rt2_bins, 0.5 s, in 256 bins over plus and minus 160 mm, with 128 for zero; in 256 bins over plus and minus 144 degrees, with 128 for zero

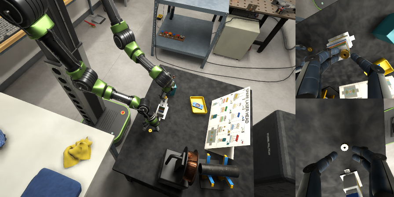R 573 -185 62, -3 0 -100, -96 26 3, 36, tips 0 -27 146, 12 26 146, -12 26 146. L 602 29 168, -1 -4 -100, 46 89 -4, 28, tips 0 23 146, 12 -22 146, -12 -22 146. Base. Camera 664 -604 1054, -16 53 -83, 94 34 4

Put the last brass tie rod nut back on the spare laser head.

0 128 128 128 128 128 128 182 128 128 128 128 128 128 128 128 128 128 128 128 124 128 184 196 128 128 128 128 128 128 128 128 128 128 128 128
